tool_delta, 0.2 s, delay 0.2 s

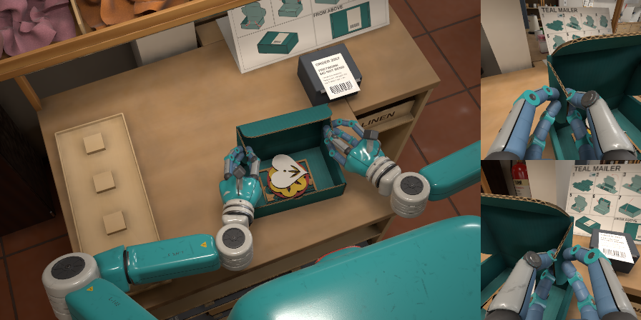R 166 1018 579, -61 18 77, 63 70 34, 7, tips 0 -10 124, 13 0 122, 0 10 122, -9 0 124. L -18 1019 525, 8 17 98, 72 -69 6, 7, tips 0 11 125, 12 0 124, 0 -9 122, -10 0 125. Base. Camera 1168, -2 89 45, 100 2 0

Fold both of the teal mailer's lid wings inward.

R510509490524476493533t500481499i515500501m500517502r480500499 L508491490476476506534t500517499i516500499m500482501r483500498 B500500500
